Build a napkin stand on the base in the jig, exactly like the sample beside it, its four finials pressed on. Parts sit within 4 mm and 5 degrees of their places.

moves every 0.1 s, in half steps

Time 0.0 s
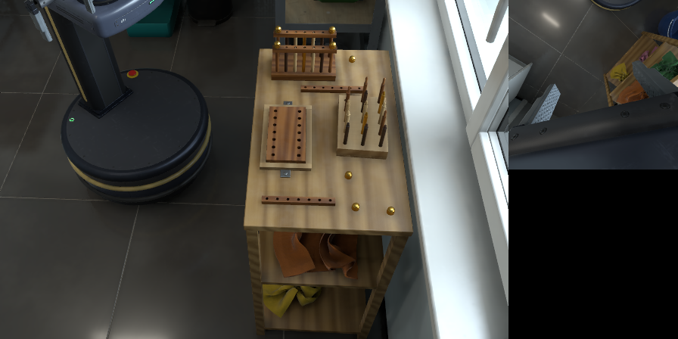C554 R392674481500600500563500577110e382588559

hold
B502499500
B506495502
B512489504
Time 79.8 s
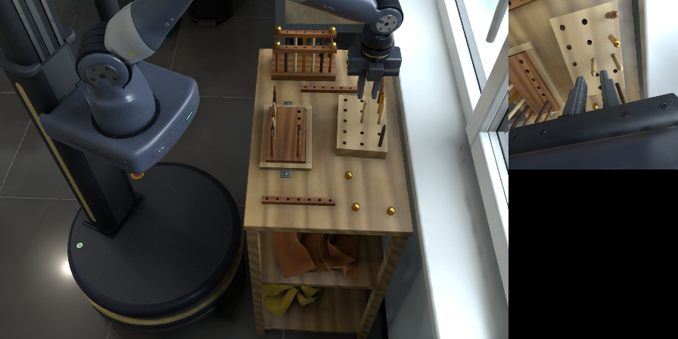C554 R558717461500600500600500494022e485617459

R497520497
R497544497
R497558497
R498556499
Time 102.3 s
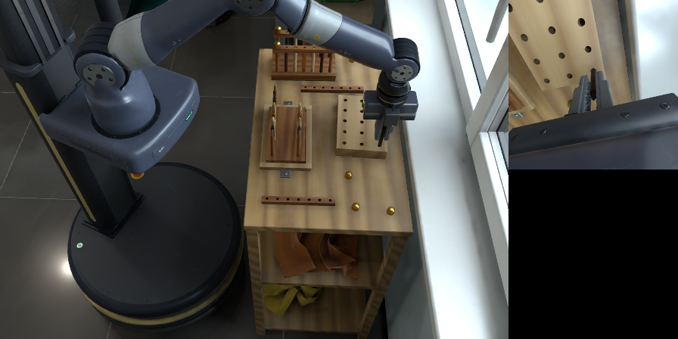C554 R566731441500600500600500494009e494630449

hold
hold
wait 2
R498494499
R498486499
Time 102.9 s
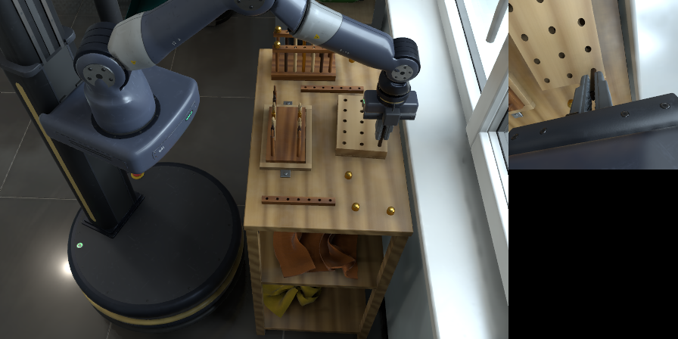C554 R566731441499600500600500494008e494630449

R498462499
R490444502
R462452520
R430472538
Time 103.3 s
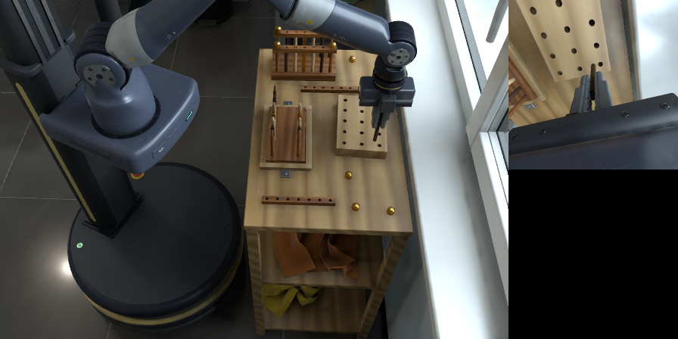C554 R561722444500600500600500494008e490623450

R409482549
R405482549
R407482550
R407482550
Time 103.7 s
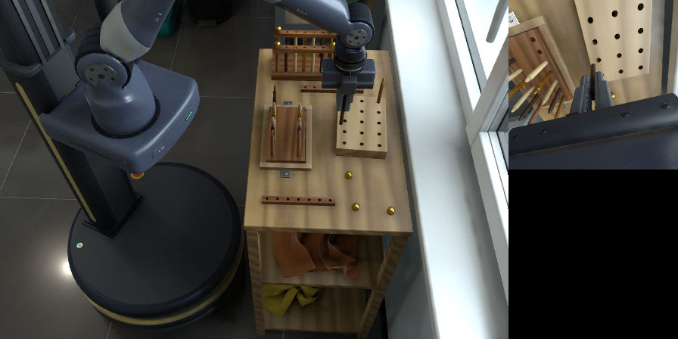C554 R541719455500600499600500494008e477609455

R404482551
R405486549
R419502542
R437520533
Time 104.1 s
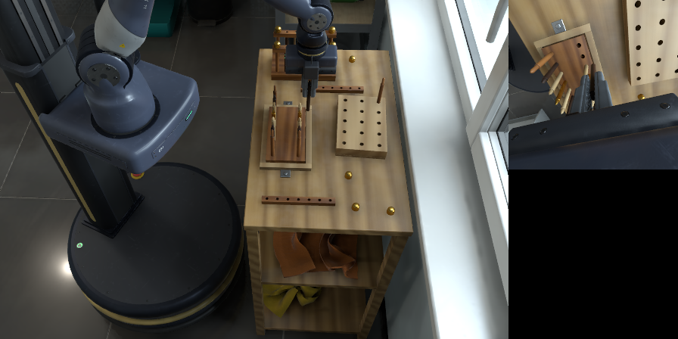C554 R523718465500600499600500494008e465600460

R462528520
R483528508
R495518502
hold
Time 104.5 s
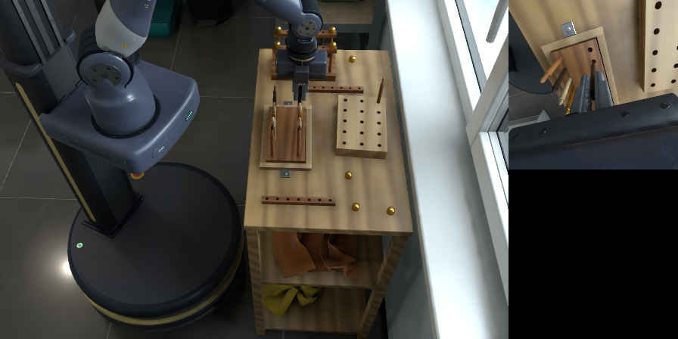C554 R519723467499600500600501494008e466600461

hold
hold
R499516497
R499532497
R499532497
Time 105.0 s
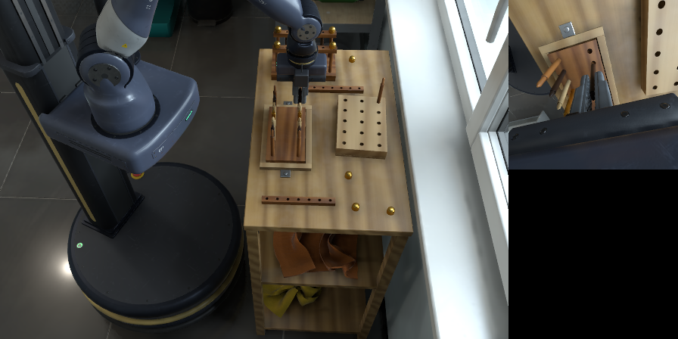C554 R519726467499600500600501494008e468602462

R498522499
R498512499
R498504499
hold
